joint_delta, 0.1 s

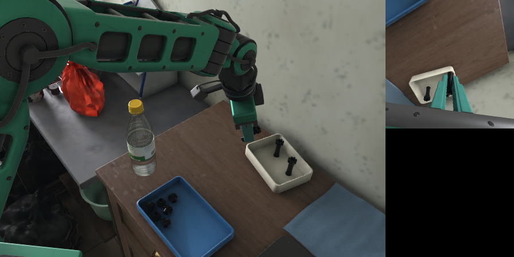R joints -52 28 -2 94 2 40 42, 708 476 100, 21 21 -96, -16 97 18, 13. Camera 636 -154 720, -7 71 -70, 99 10 0

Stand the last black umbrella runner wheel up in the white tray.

R466484471550542401434487
